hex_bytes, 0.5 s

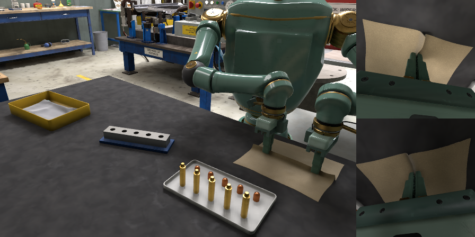R 284 466 735, 1 100 -1, 69 0 72, 2. L 394 466 631, 1 100 -1, -69 0 -72, 2. Base. Camera 486, 0 44 90, 100 0 0

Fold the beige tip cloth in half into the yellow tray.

80180158A800800800F99807807584800800800F98800800800
